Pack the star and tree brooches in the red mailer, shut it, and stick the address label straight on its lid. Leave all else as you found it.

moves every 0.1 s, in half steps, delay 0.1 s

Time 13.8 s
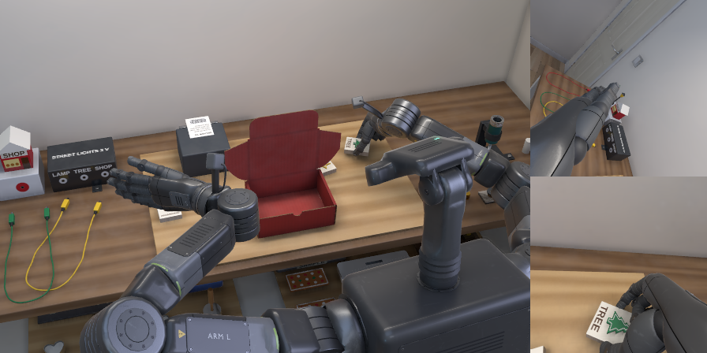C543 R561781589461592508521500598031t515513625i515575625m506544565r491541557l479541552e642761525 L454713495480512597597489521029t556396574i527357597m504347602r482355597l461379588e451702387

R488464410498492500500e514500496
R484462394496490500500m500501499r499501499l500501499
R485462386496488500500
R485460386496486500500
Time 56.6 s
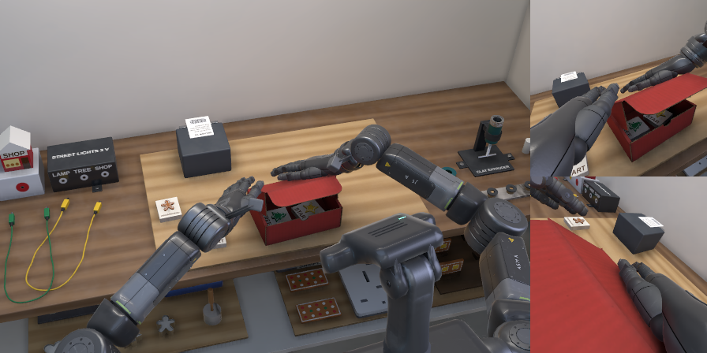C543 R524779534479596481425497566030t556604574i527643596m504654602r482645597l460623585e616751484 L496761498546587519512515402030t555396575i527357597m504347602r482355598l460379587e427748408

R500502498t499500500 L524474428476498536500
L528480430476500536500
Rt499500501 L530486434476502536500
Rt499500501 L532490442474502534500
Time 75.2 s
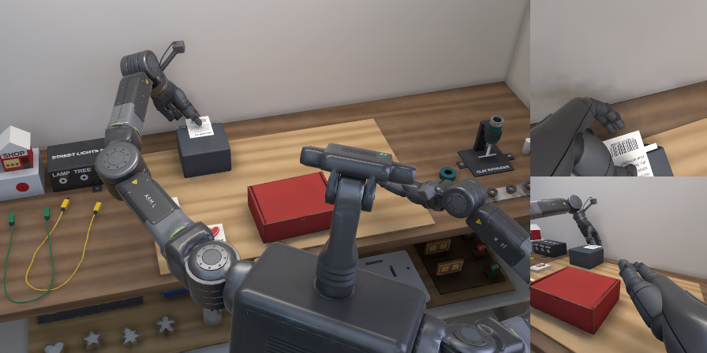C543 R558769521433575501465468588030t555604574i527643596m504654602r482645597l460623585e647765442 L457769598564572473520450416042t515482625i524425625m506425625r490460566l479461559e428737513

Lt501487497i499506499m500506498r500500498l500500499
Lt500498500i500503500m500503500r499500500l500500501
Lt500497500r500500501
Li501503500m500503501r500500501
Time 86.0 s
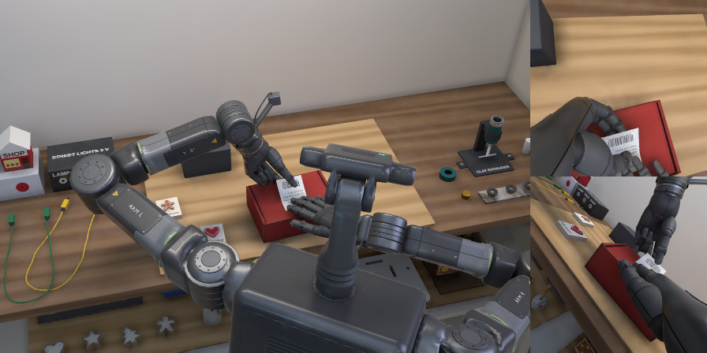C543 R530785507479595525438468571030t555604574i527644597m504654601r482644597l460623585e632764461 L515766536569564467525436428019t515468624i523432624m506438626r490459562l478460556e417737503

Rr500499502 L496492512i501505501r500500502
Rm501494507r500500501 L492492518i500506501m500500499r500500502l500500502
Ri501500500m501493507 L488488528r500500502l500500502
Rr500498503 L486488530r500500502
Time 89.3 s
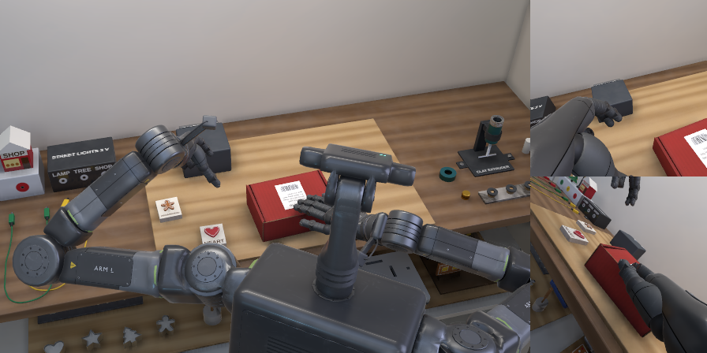C543 R537781507474593526433464565027t555604574i527643597m504648609r482644598l460623585e641758454 L471746526548587514528500404080t515501624i524406626m506406625r490459566l478460559e397748463

R590432500492506494500m500504495
R598434502490510492500m499506494
R596440502488510490500
R580450500490508490500
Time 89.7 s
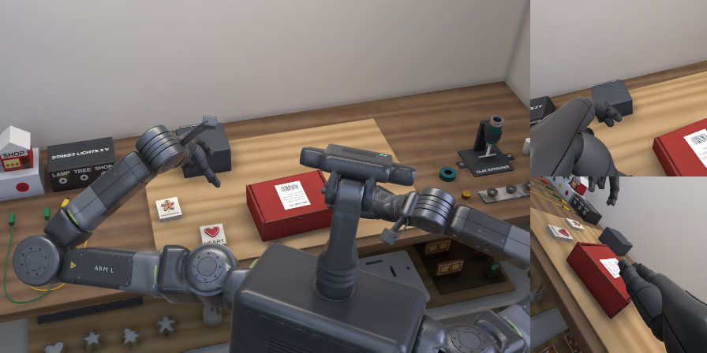C543 R554768507479595522435470569029t555604574i527643597m504653603r482645598l460623585e650746444 L471746526548587514528500404080t515501624i524406626m506406625r490459566l478460559e397748463

R558462500492506494500
R532480498496504496500m500500499e508478484
hold
hold
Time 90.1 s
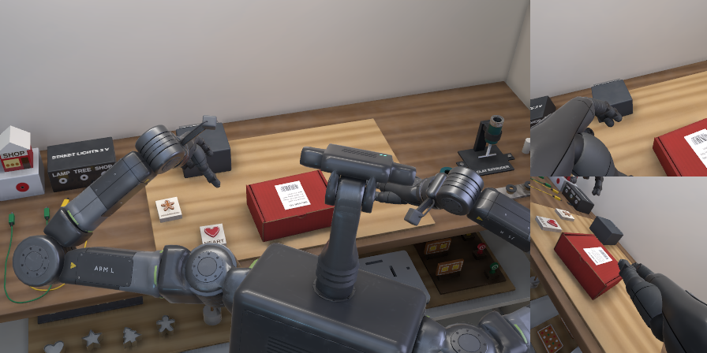C543 R564762507484597518436476573029t555604574i527643597m504653602r482645598l460623585e652741440 L471746526548587514528500404080t515501624i524406626m506406625r490459566l478460559e397748463

hold
hold
Rm500500501
hold
hold
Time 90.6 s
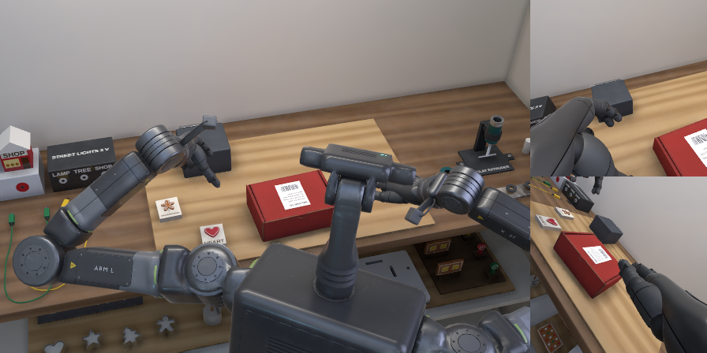C543 R564762507484597518436476573030t555604574i527643597m504654601r482645598l460623585e652741440 L471746526548587514528500404080t515501624i524406626m506406625r490459566l478460559e397748463

hold
Rm500500499
hold
Rm500500499
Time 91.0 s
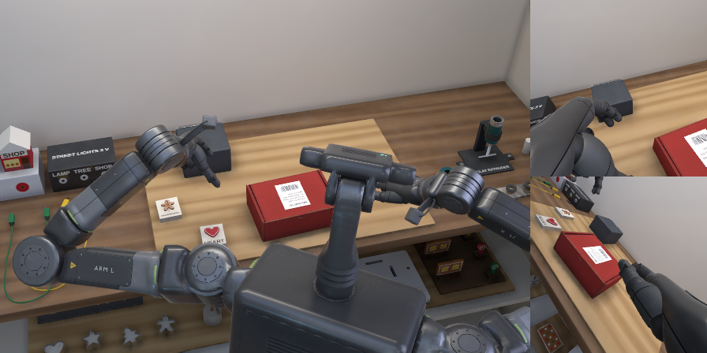C543 R564762507484597518436476573030t555604574i527643597m504653602r482645598l460623585e652741440 L471746526548587514528500404080t515501624i524406626m506406625r490459566l478460559e397748463

hold
hold
hold
hold
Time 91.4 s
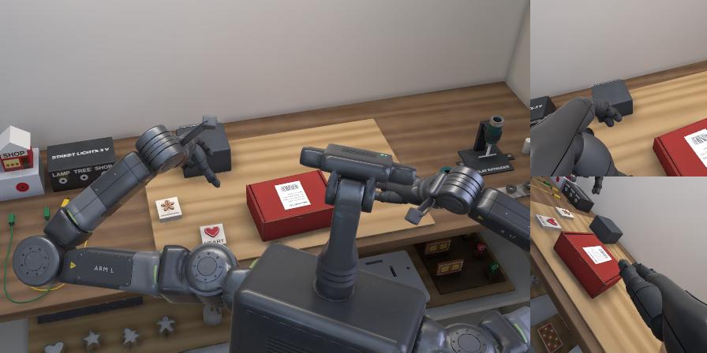C543 R564762507484597518436476573030t555604574i527643597m504653601r482645598l460623585e652741440 L471746526548587514528500404080t515501624i524406626m506406625r490459566l478460559e397748463

hold
hold
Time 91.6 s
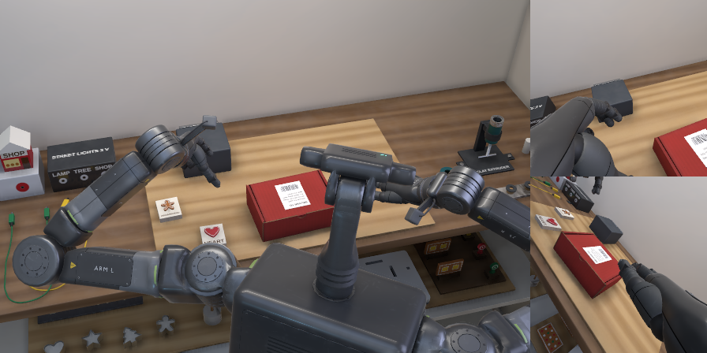C543 R564762507484597518436476573030t555604574i527643597m504653601r482645598l460623585e652741440 L471746526548587514528500404080t515501624i524406626m506406625r490459566l478460559e397748463

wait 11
R502498498
done
